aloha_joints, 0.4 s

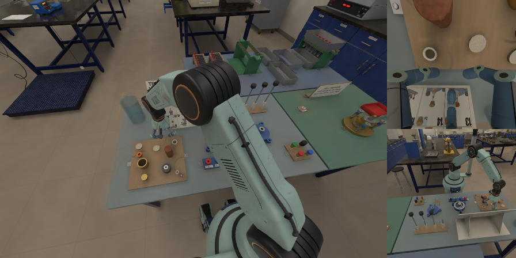R joints -31 41 86 -6 47 -25, 468 298 52, 0 0 -100, 50 87 0, 48, tips 0 -33 136, 28 16 133, -27 16 133. Torso joints 272. Base. Camera 44 198 683, 56 -9 -82, -16 -99 0
[-0.549, 0.708, 1.503, -0.099, 0.815, -0.439, 0.34, 0.000, -0.033, 0.136, 0.028, 0.016, 0.133, -0.027, 0.016, 0.133, 0.272, 0.000, 0.000, 0.000]

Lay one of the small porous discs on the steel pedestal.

[-0.694, 0.849, 1.292, -0.109, 0.892, -0.295, 0.33, 0.000, -0.032, 0.134, 0.027, 0.016, 0.132, -0.027, 0.016, 0.133, 0.272, 0.000, 0.000, 0.000]
